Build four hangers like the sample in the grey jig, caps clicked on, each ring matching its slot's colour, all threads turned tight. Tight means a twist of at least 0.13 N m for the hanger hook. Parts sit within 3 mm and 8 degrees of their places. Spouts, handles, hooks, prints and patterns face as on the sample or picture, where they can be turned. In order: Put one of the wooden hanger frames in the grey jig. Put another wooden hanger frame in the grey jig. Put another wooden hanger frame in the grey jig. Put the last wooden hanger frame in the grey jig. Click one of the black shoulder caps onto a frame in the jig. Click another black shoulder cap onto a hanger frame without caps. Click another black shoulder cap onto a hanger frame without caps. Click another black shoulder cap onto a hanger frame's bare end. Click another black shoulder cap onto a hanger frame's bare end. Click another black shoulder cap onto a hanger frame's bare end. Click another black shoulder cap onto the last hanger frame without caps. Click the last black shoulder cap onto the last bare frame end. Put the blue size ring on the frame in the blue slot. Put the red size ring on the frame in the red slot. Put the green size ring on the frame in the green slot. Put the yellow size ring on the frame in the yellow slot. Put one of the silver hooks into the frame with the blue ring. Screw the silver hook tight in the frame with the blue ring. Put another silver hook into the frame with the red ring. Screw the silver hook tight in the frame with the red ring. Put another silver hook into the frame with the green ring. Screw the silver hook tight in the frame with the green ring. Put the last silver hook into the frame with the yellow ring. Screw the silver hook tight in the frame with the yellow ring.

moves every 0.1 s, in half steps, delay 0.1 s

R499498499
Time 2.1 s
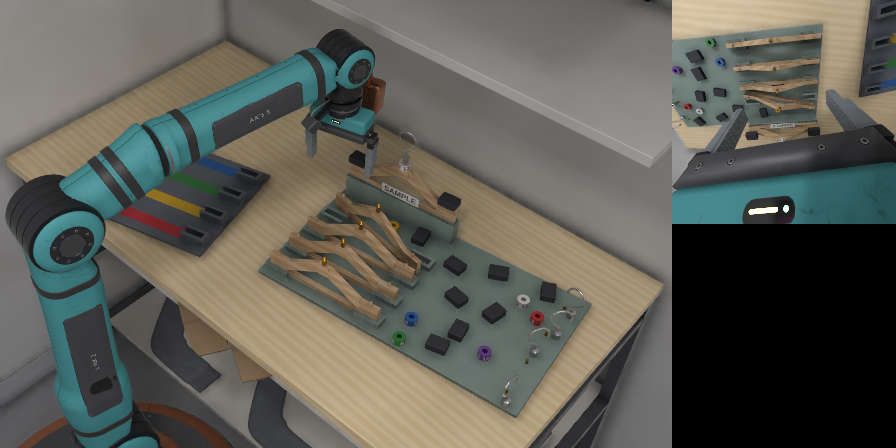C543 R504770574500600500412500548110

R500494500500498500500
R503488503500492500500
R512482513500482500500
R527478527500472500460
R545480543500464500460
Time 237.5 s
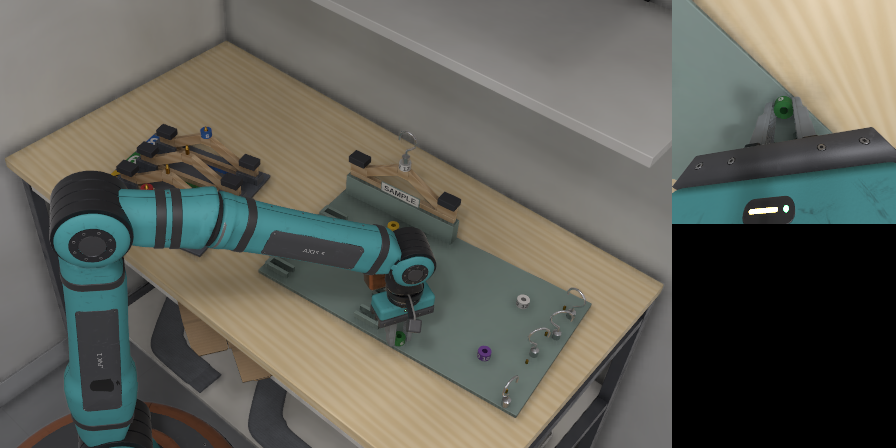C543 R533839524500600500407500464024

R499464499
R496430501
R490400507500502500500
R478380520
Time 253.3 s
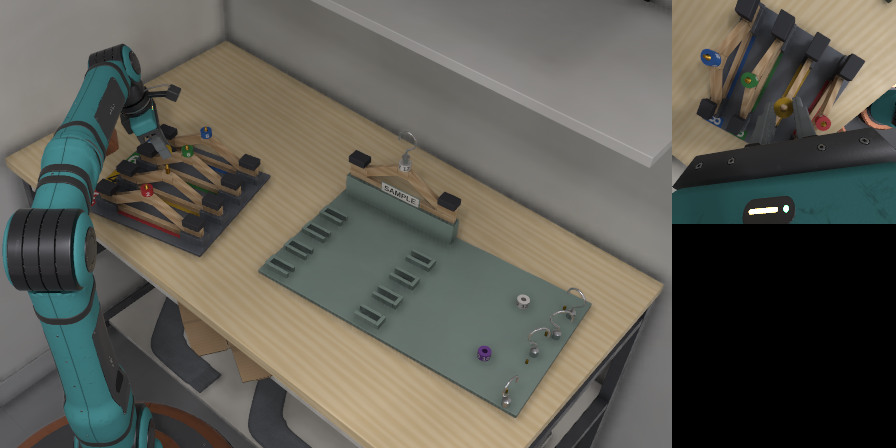C543 R412803623532594508524500403024

hold
hold
hold
R503498497
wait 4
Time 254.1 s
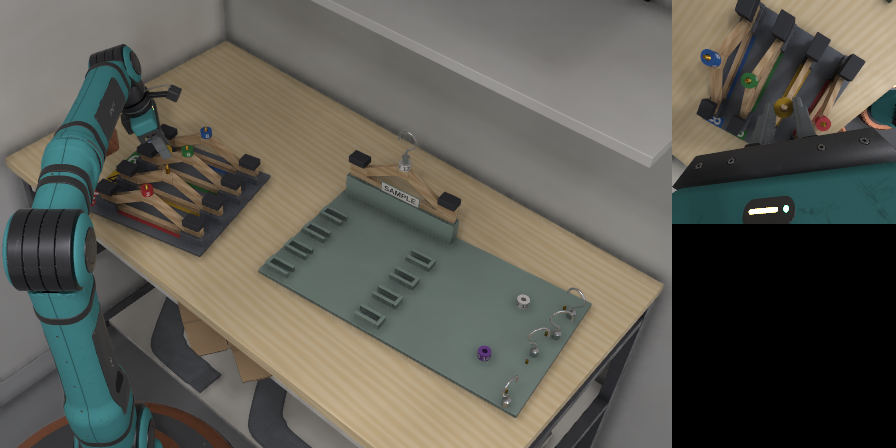C543 R413803623532594508524500403024

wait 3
R500504497500496500500
R497512497500492500500
R497526497500486500500
R497534497500484500500
R499538499
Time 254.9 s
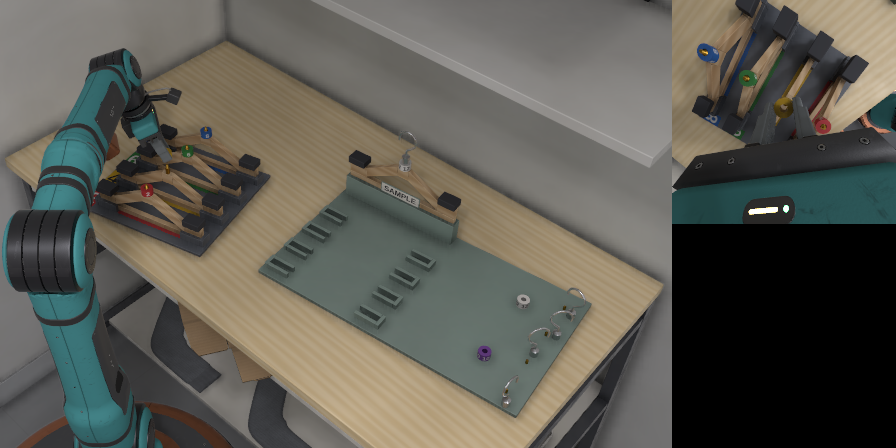C543 R412806623532594509529500404024

R499536499
R499532499
R500530497
R500528497
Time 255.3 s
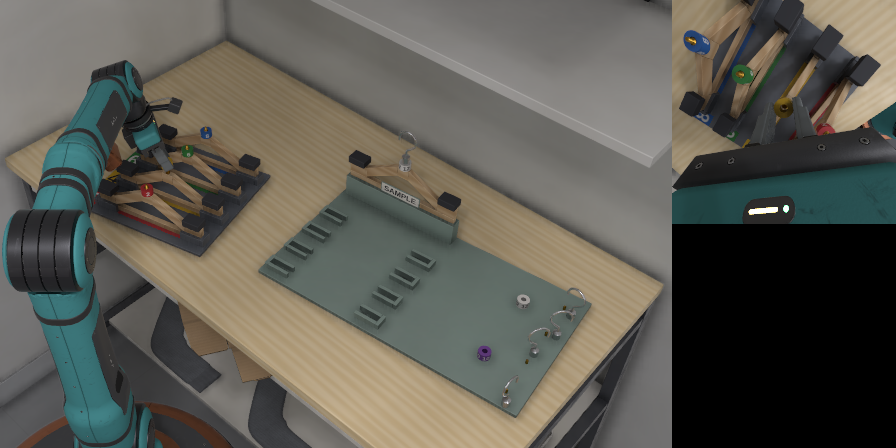C543 R412813623531594510532500405024

R500524497
R500516497
hold
hold
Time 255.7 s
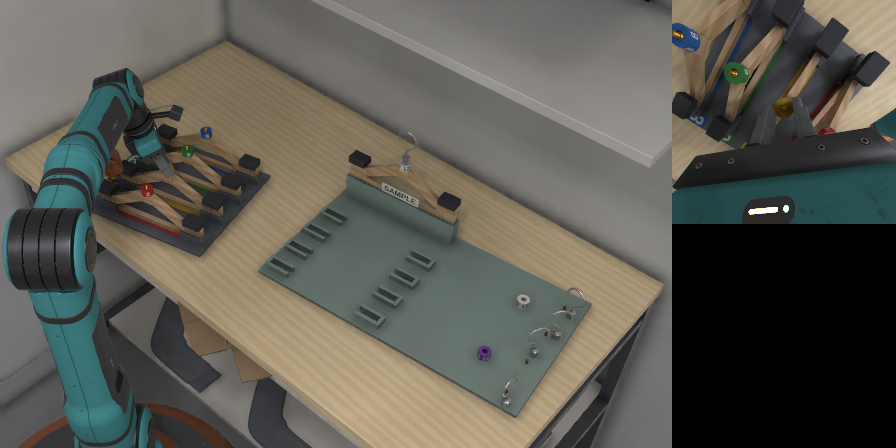C543 R412816622531594510532500405024

hold
R499500499500500500518
hold
hold
hold
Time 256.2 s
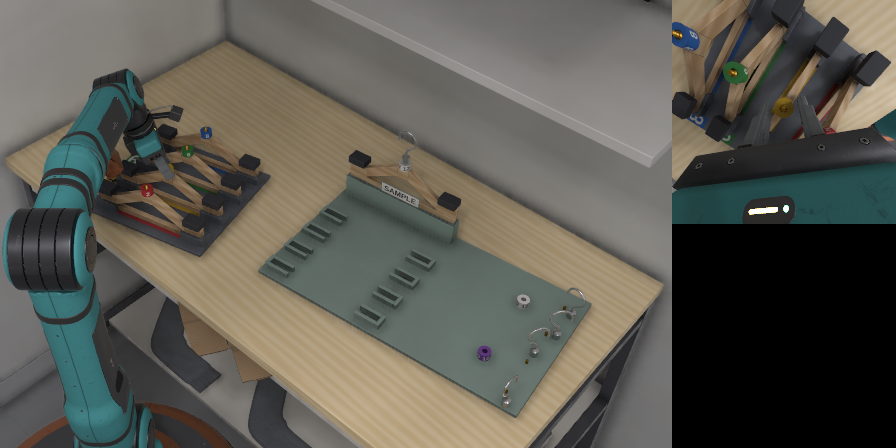C543 R412817623531594510532500405042

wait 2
R501482499
R501468499
R504454496
R513452491
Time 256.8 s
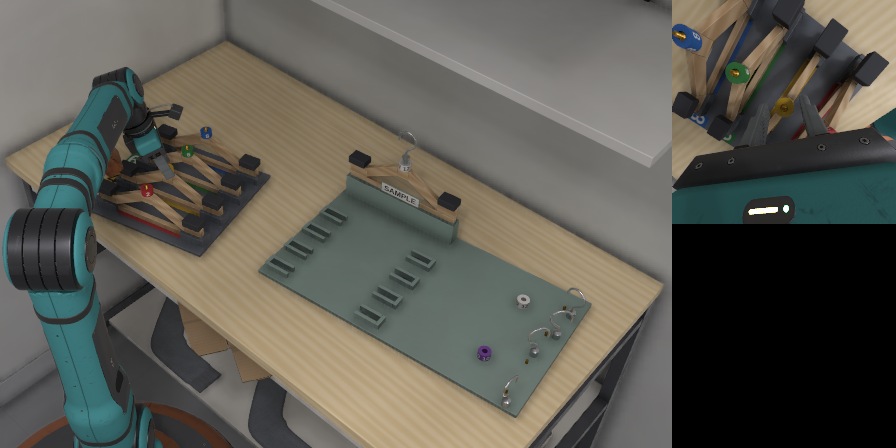C543 R412815623531594510532500405042

R542458481500502503500
R572468469498506504490
R604478457498508504500
R621484449498510504500
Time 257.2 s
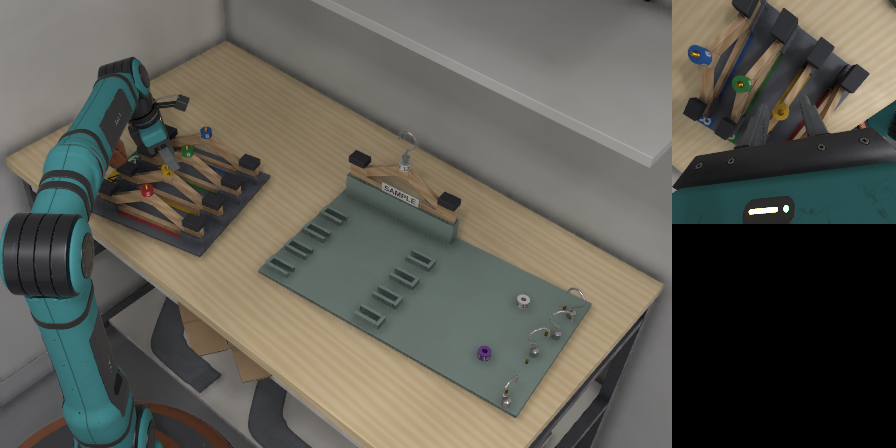C543 R418808620530595510531500405041

R631490445500510506500
R636494444498508504500
R637498446498508504500
R637498446498508504500
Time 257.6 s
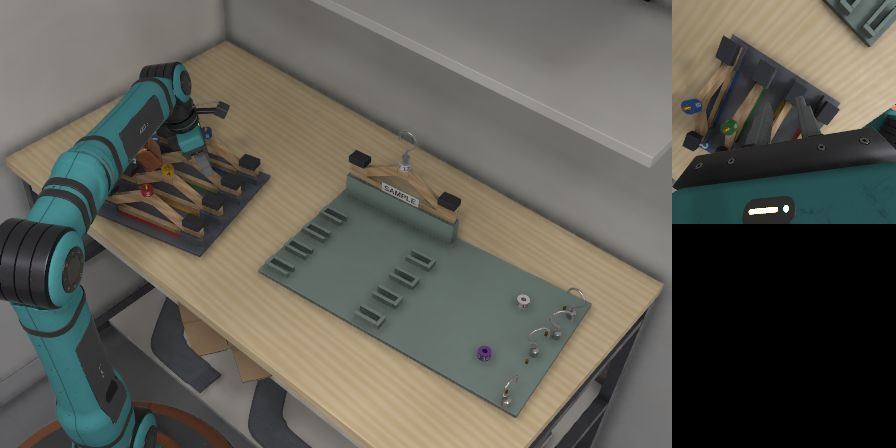C543 R438807612527596508526500404032

R636498444498510504500
R637498443498510504500
R637498443498510504500
R637498446498510504500
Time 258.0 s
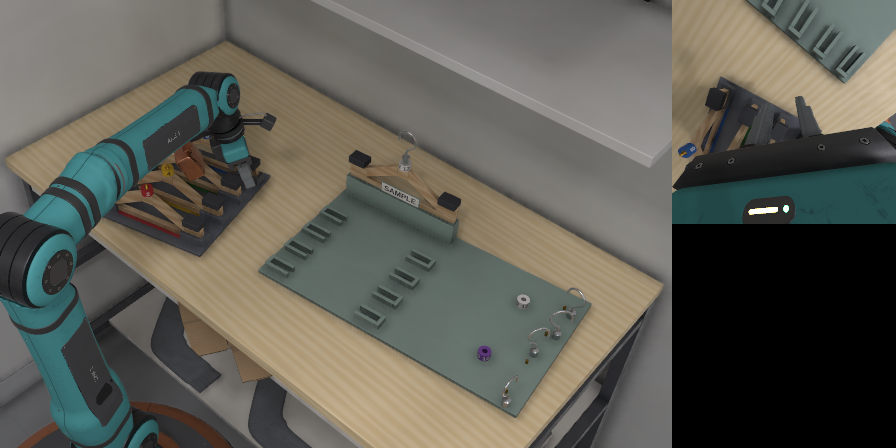C543 R460807603524597506522500402032

R637498446498508504500
R637500446498508504500
R636500444498508504500
R636498444498510504500
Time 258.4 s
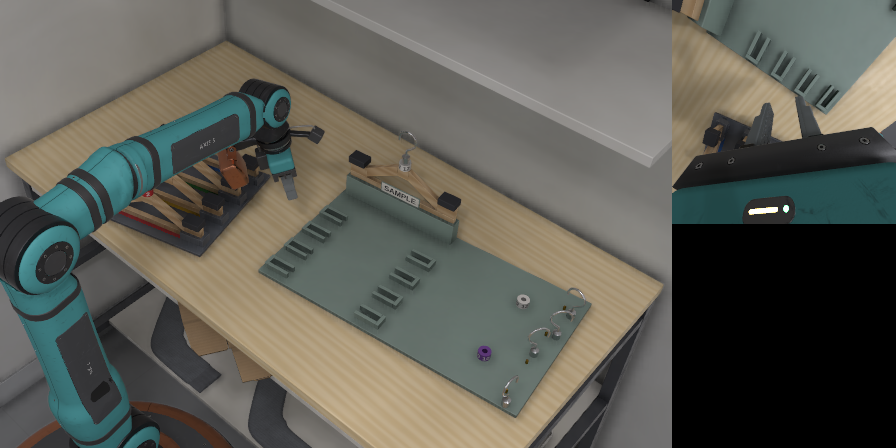C543 R483807595521598504517501401032

R636498444498510504500
R637498446498510504500
R637500446498510504500
R637500446498510504500
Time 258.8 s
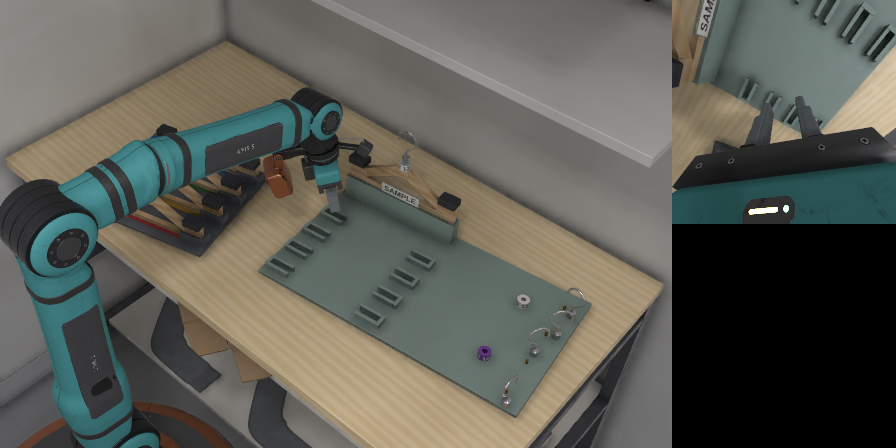C543 R505807586518598503512501401032

R637498446498508504500
R636498444498508504500
R636498444498508504500
R634500446498510504500
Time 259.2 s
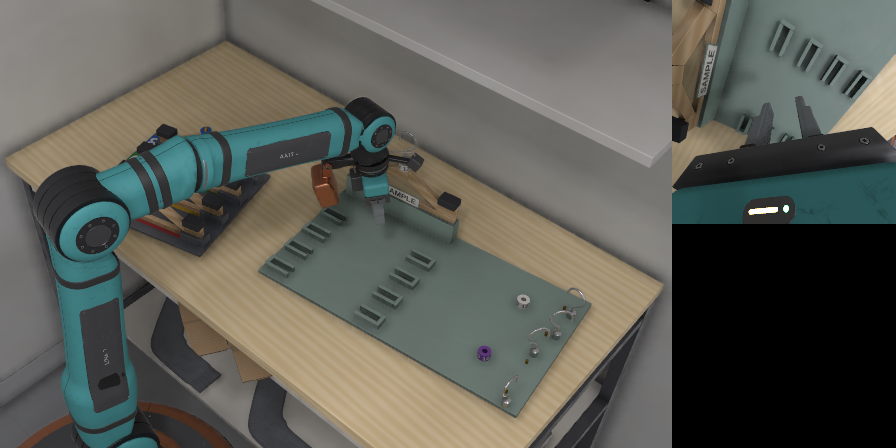C543 R527807577515599502507501400032

R636500447498510504500
R636498447500510503500
R634498446500508503500
R633498447498508504500
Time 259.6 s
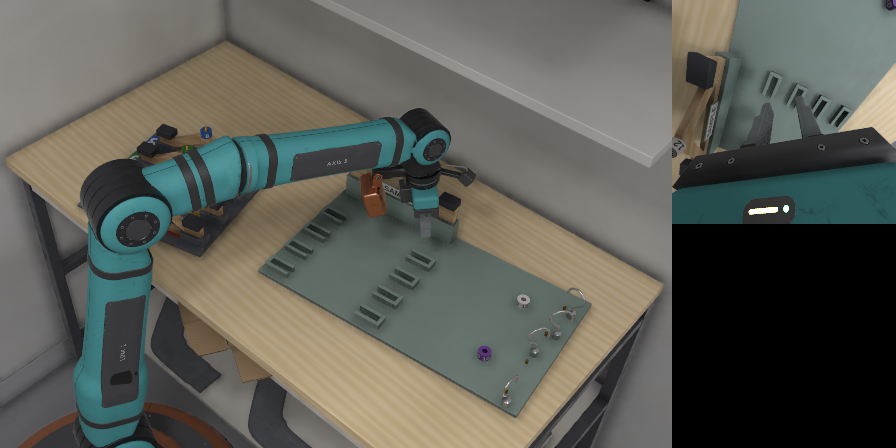C543 R550807568511599501502500400032

R633498447498508504500
R633498447500510506500
R633498447501510504500
R633498447501510504500
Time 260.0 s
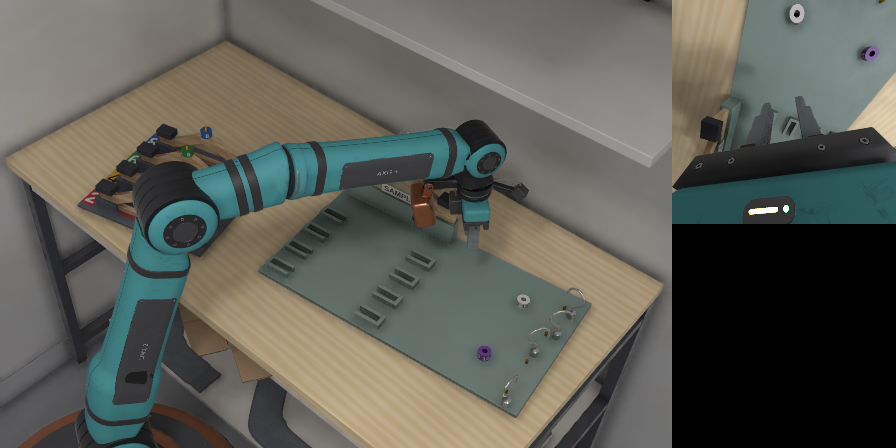C543 R572807559508600500497500400032

R633498447498508504500
R633500447498508504500
R633504447500508506500
R630510447501510504500
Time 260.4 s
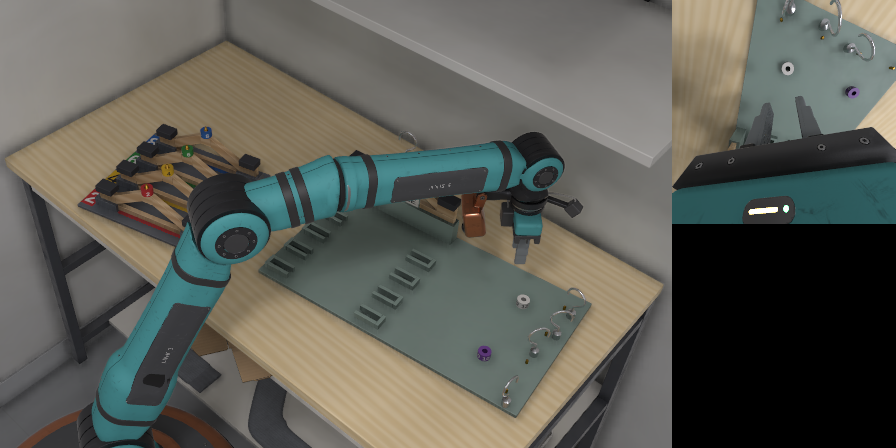C543 R594807550505600500492500400032

R623524451501510504500
R611534456501510504500
R579540468500508503500
R548538481500506503500
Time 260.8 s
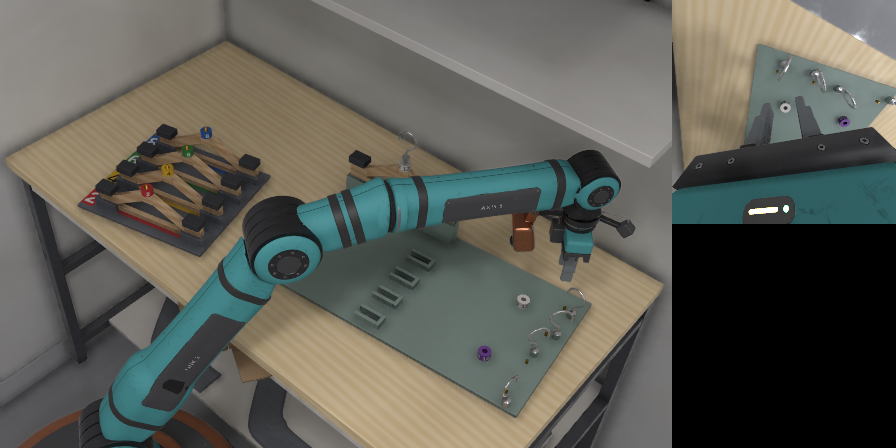C543 R615810542501600500487500401032

R519524491
R504512496
hold
hold
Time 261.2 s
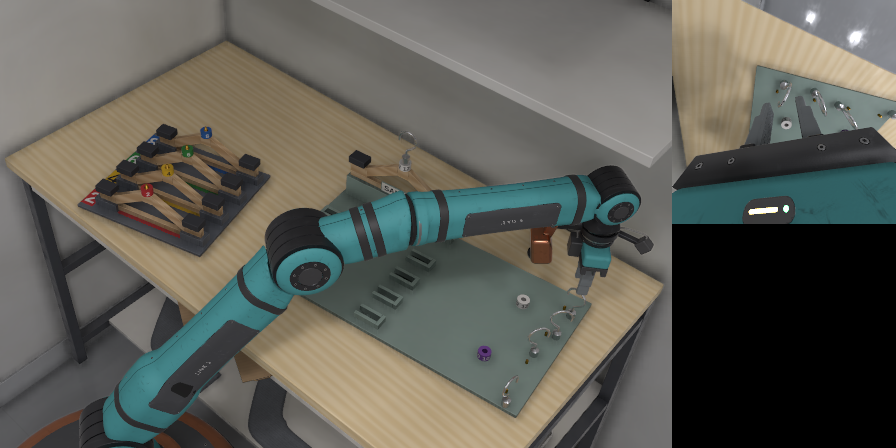C543 R622816540500600500484500401032

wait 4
R496494501
hold
hold
hold
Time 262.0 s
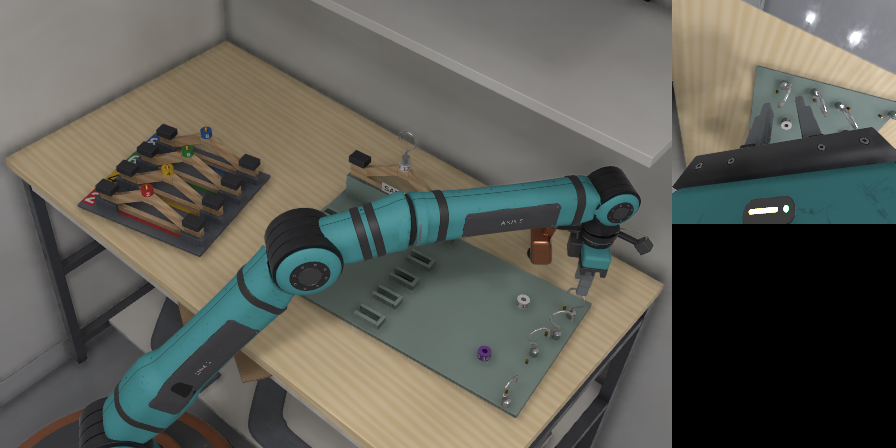C543 R621816540500600500484500401032

hold
hold
R496496498
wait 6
R497500500500504500500
R497506500500510500500
R497514500500522500500
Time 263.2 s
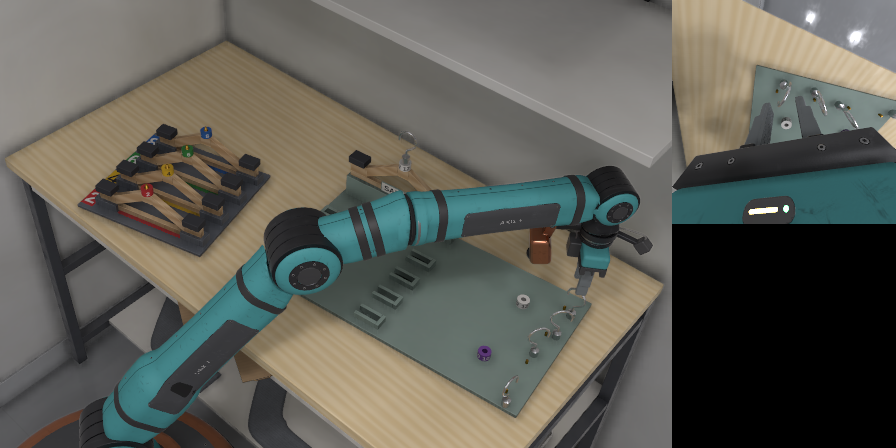C543 R621816540500600500483500401032

R499522499500532500500
R499528499500540500500
R499534499500544500500
R497536500500546500500
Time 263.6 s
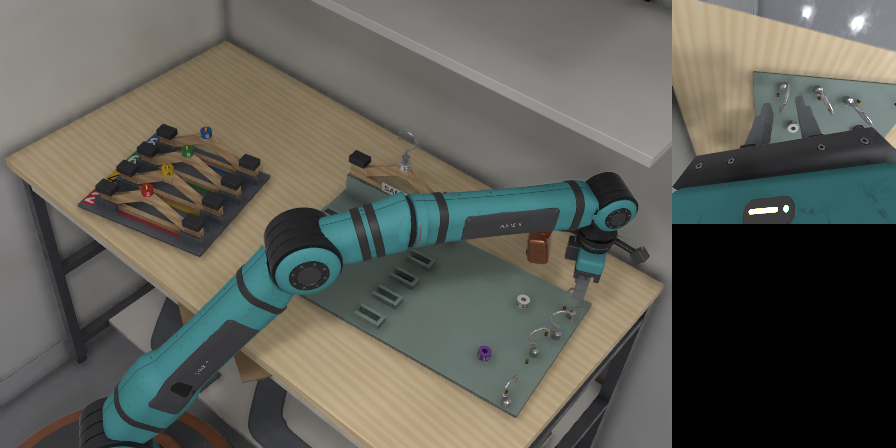C543 R621820540500600500466500406032

R497536500500548500500
R497536500500548500500
R499536499500548500500
R499534499501546499500
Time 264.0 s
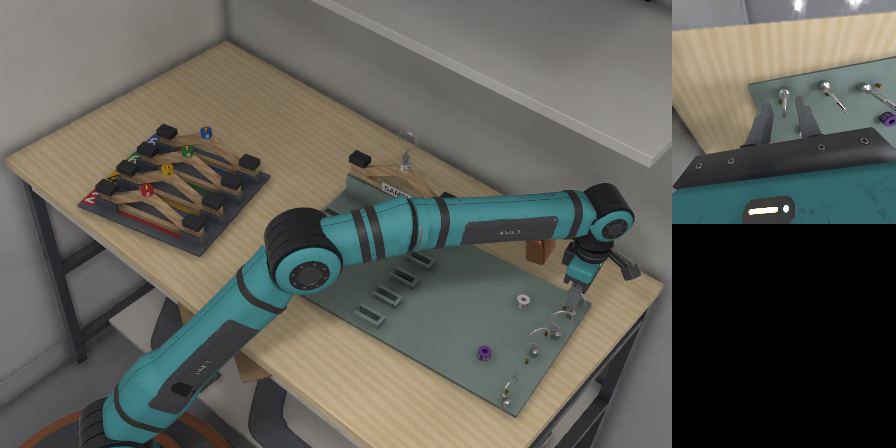C543 R621827540499600500442500419032

R497532497501542499500
R496524498500534500500
R497516500500524500500
hold
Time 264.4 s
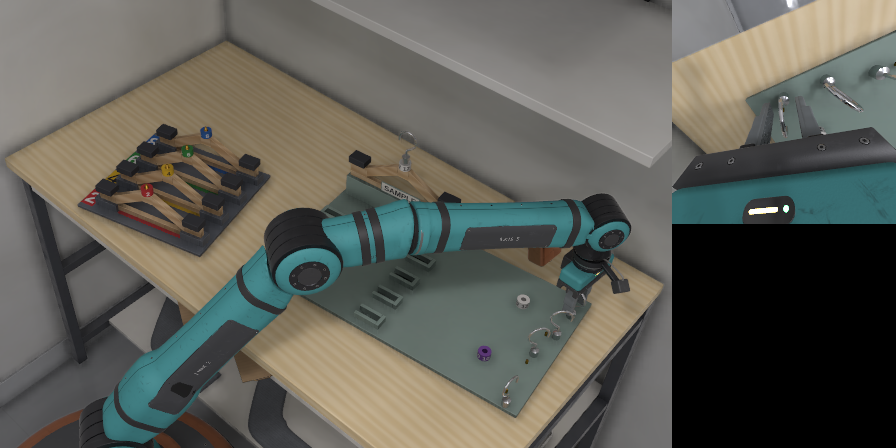C543 R621832540500600500425500434032

hold
hold
hold
R499496499500500500468
hold
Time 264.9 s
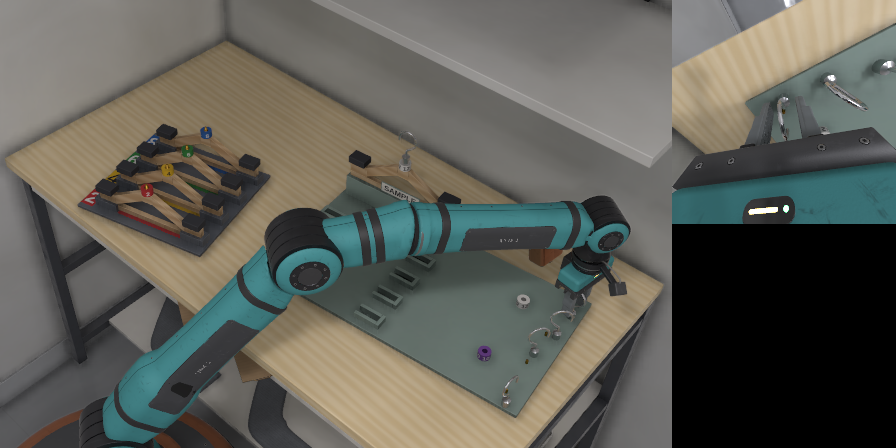C543 R621833540500600500422500437032

hold
hold
hold
hold
R497482500
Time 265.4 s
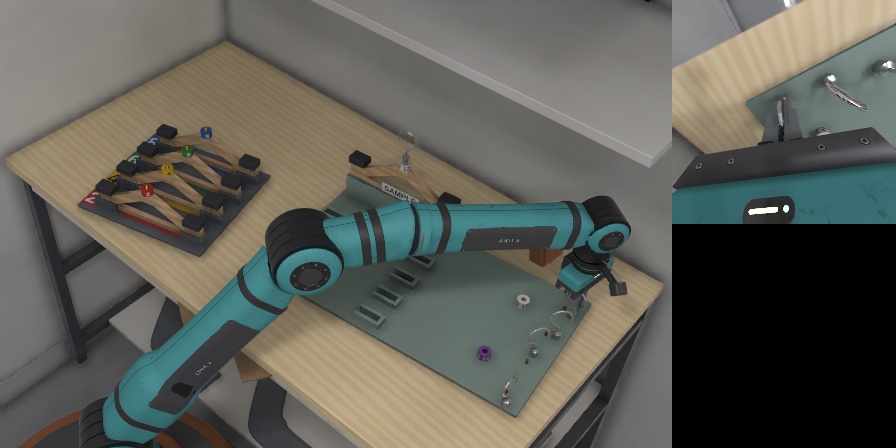C543 R621833540499600500422500437003

R497464500
R494428500
R491398502499498499500
R483374508499494499500
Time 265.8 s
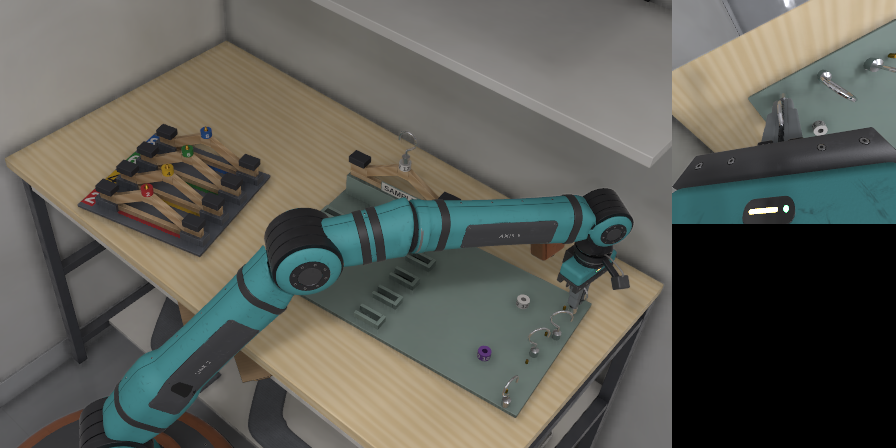C543 R621827540499600500422500437003

R471366516500492500500
R453368526500492500500
R436378534500492500500
R416396547500492500500
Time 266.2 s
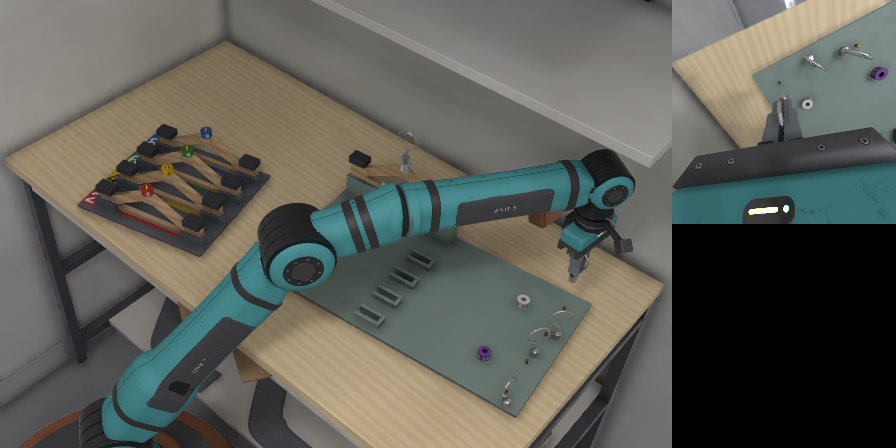C543 R617806543500600500425500434003

R400416556501492499500
R386442565500492500500
R379464569500492500500
R376480572
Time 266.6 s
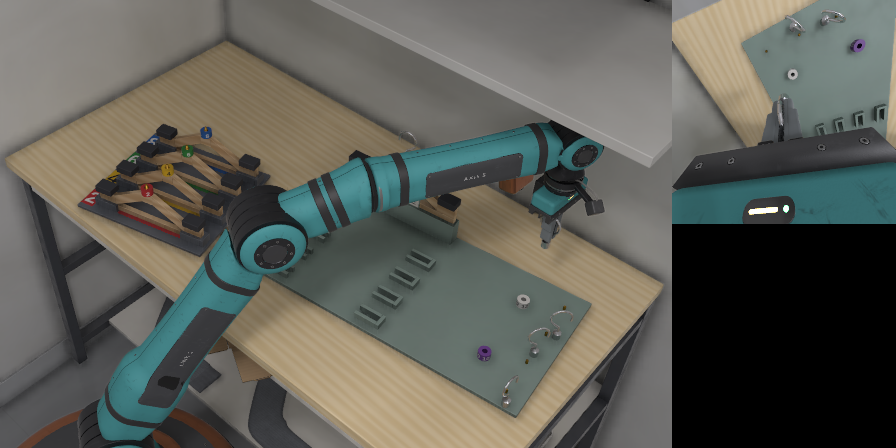C543 R601793552500600500428500431003

R373490572501494501500
R373494572501494501500
R372496573501494501500
R372496573500494500500
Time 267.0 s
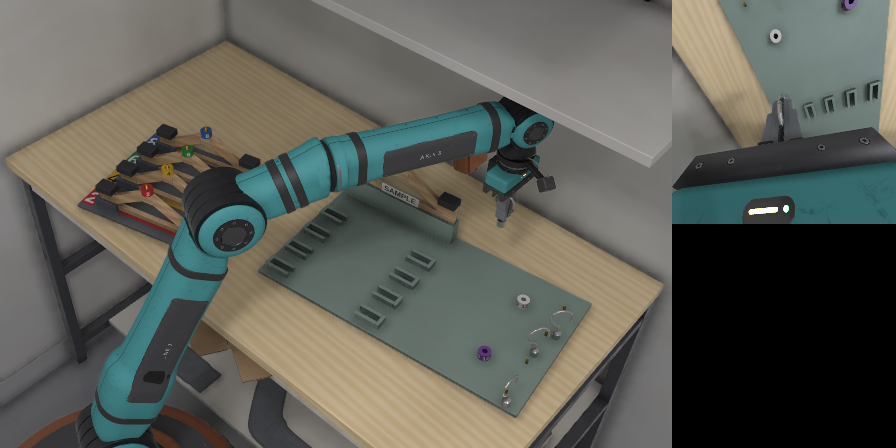C543 R581792564500600500431500428003

R373496572501494499500
R373496572500494500500
R373496572501492501500
R372496573
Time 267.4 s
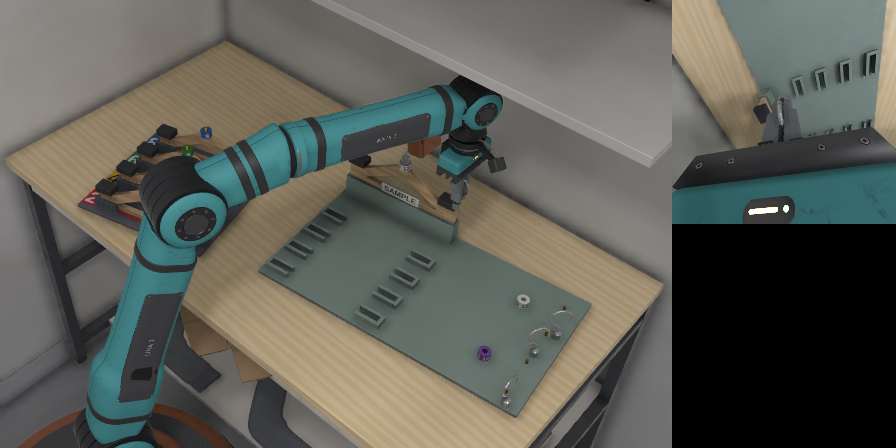C543 R560792577500600499433500426003

R372496573501494501500
R372496573501494501500
R373496572500494500500
R373496572500492500500
